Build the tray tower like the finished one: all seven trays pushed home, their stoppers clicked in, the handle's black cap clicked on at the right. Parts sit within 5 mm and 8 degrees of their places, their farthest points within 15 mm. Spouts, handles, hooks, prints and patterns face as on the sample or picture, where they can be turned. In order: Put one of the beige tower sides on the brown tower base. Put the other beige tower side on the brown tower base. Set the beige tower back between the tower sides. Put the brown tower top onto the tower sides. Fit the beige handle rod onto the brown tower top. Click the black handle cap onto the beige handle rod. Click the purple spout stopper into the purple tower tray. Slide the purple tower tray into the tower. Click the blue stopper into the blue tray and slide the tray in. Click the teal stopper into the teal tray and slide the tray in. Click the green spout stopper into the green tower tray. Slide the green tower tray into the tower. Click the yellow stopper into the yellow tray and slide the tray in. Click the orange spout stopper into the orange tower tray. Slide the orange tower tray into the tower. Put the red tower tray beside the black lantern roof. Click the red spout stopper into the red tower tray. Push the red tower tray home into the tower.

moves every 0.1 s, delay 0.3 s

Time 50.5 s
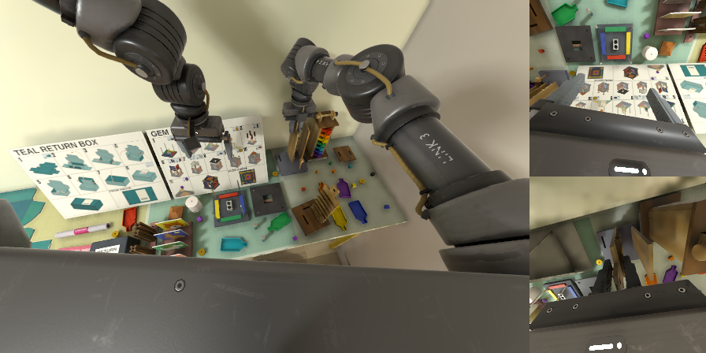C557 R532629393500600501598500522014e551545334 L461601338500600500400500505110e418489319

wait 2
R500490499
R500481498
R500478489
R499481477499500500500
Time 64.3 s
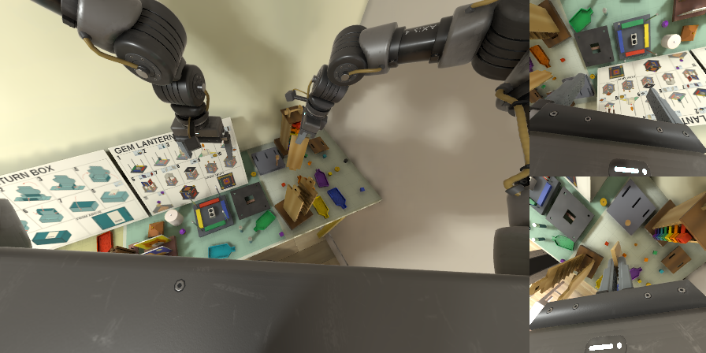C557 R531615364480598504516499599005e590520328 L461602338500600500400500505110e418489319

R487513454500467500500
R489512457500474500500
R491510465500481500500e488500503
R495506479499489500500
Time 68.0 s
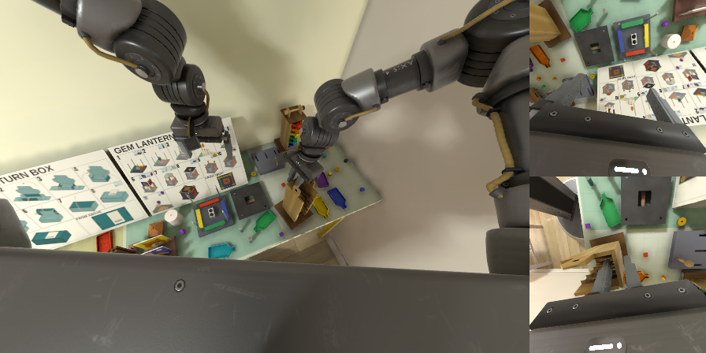C557 R525630331483598489445500583022e586524330 L461601338500600500400500505110e418489319

hold
R500500500
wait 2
R500489500
R499478502500501500540
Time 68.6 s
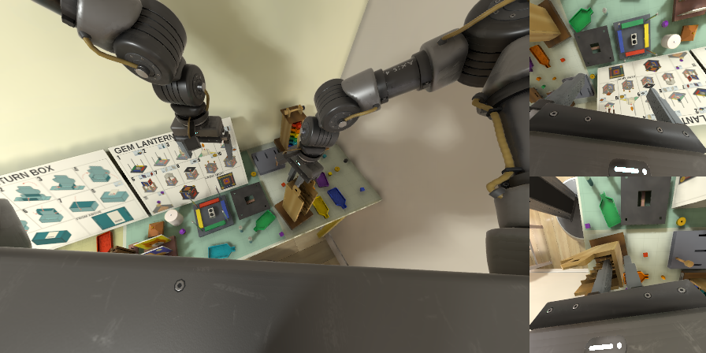C557 R525630331483598489445500583022e586524330 L461601338500600500400500505110e418489319

R498473508501504499540e500477493
R497475516501510499540e497479494
R494482531503520499540
R493492543505529499540
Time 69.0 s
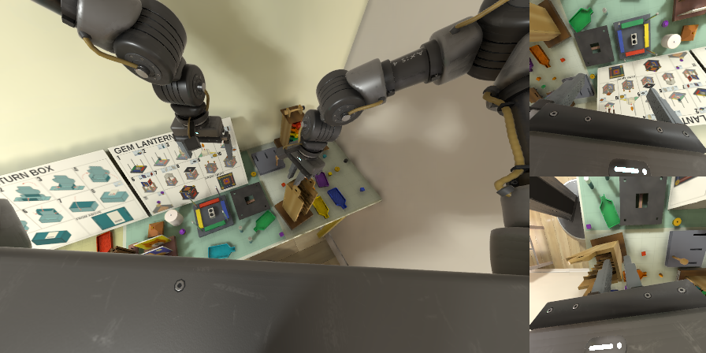C557 R525624332483598489446500584027e587521329 L461601338500600500400500505110e418489319

R497501546505534500539
R502506542505534502500
R508511537506534503500e506514503
R513514533506534504500e510515502
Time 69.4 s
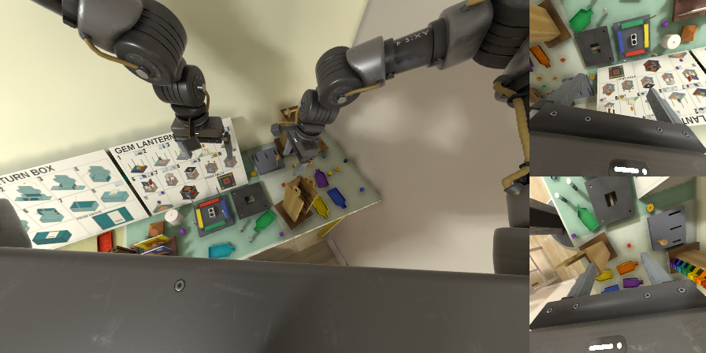C557 R523618348482598502482495598092e585518328 L461602338500600500400500505110e418490319

R517516529506534506500
R519518527506534507500
R520520526505533508500
R521520526505533510500
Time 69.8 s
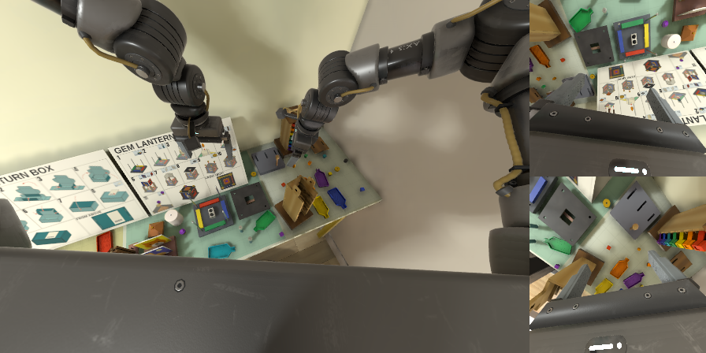C557 R527624363482596519533488594102e589524330 L461601338500600500400500505110e418489319

R523521527505533512500e522526497
R525523529506531512500
R527525532505528512500
R529527534504524511500
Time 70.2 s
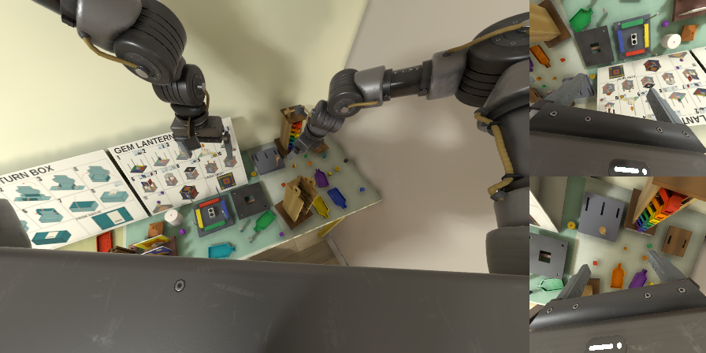C557 R535631373481593533570489571102e596533329 L461601338500600500400500505110e418489319

R530528536503514507500
R530529537e503524498
R529528536e495521501
R528528536e490524502
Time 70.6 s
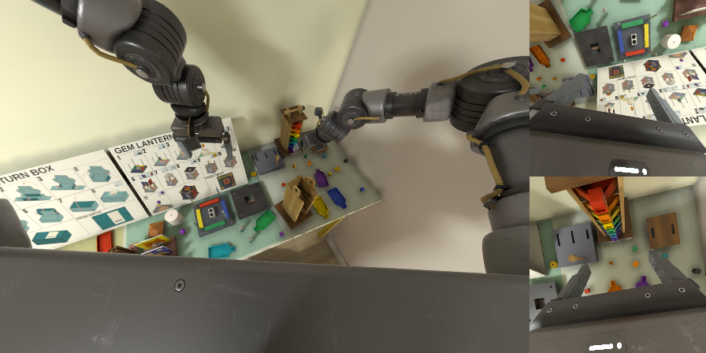C557 R547642387482587545592499538102e604546328 L461602338500600500400500505110e418489319

R528528537e486529502
R528526536e480529503
R525524531e476528503
R520519526e474527503
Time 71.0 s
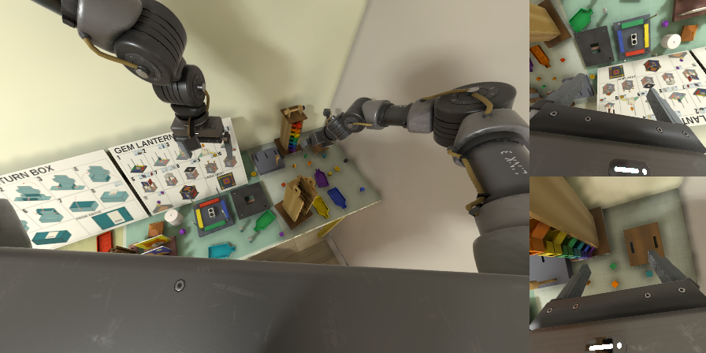C557 R559654402482587546593500537102e602557328 L461602338500600500400500505110e418490319

R511511515e482518501
hold
hold
hold
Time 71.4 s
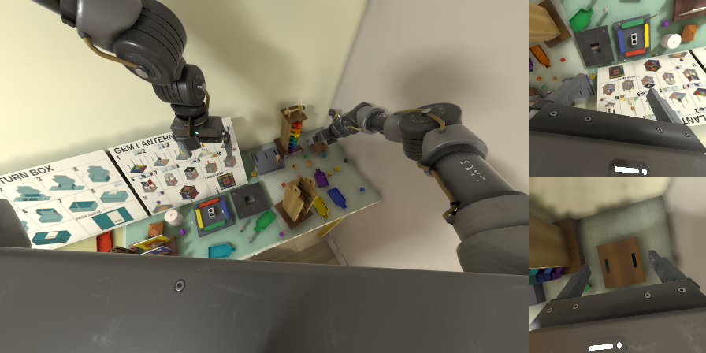C557 R570664415482587546593500537102e591571329 L461601338500600500400500505110e418489319

hold
hold
R499511500
R498521498
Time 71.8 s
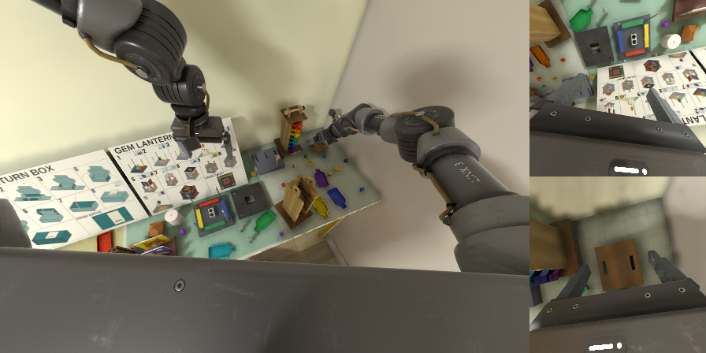C557 R570664415482587547593500537102e591571329 L461602338500600500400500505110e418489319

R498522497
R500515500
R500508500
hold
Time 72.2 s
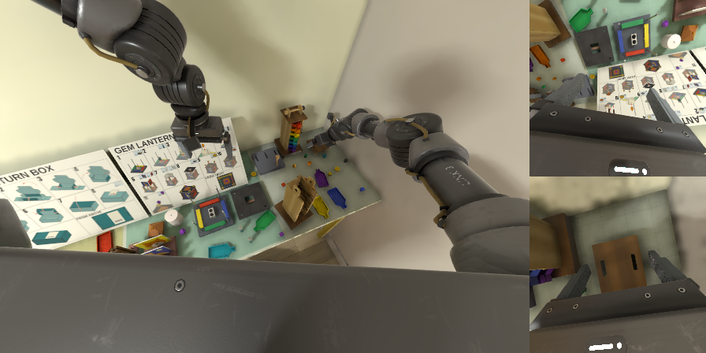C557 R569670414482587546593500537102e589575329 L461602338500600500400500505110e418489319

hold
hold
R500500500500500500460
R500500500500500500460
R500500500500500500460
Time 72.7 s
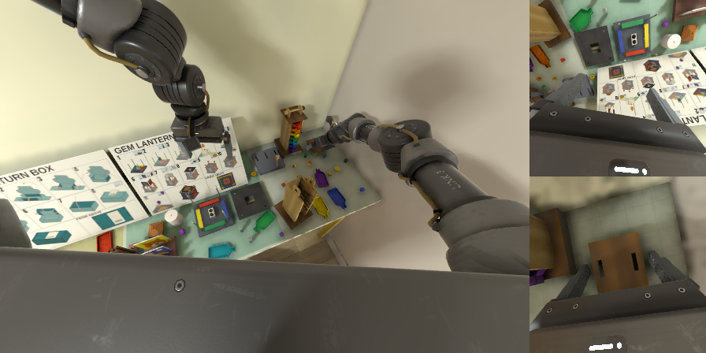C557 R569673414482587547593500537102e586579328 L461602338500600500400500505110e418489319

R500500500500500500460
R500500500500500500460
R500500500500500500490
R500500500500500500490
R500500500500500500490
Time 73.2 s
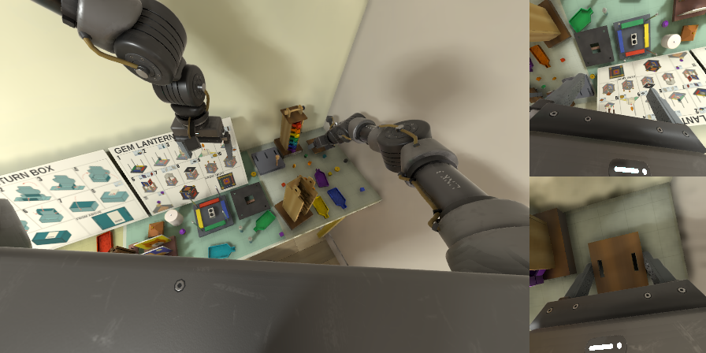C557 R569673414482587546593500537083e586579328 L461602338500600500400500505110e418489319

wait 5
R499487498500498500500
R498473495500495500500
R494461484500484501500
R489457472500473501500
R488456467500467500500e538460494
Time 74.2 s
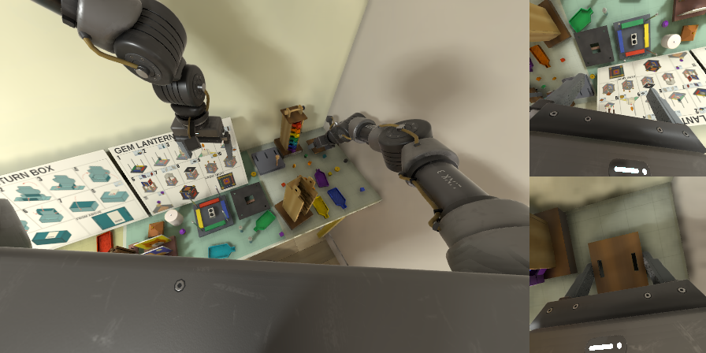C557 R569671414481587546592499538083e588577328 L461602338500600500400500505110e418489319

R487459467499464500500e527467493
R487461470499463500500e516469496
R488464473499463500500e506472499
R488465473499463500500e500474501
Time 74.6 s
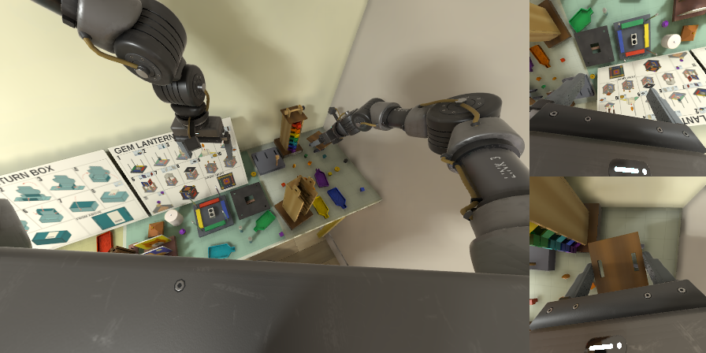C557 R565652403465586536570499571083e607557326 L461601338500600500400500505110e418489319

R489467473499463500500e494475504
R490467474499463501500e487477505
R490468475499463500500e482478508
R490469476500463500500e476477508
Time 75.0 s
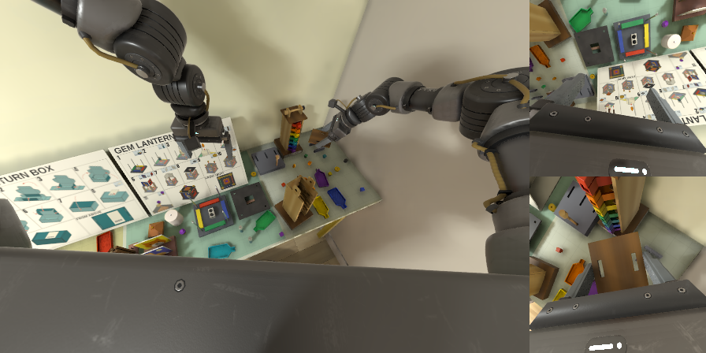C557 R560639393453587516531499595083e609548325 L461602338500600500400500505110e418489319

R489469476500463500500e468475508
R489469475499463500500e465475509
R488471474499463500500e462475508
R487474471500463500500e462475505
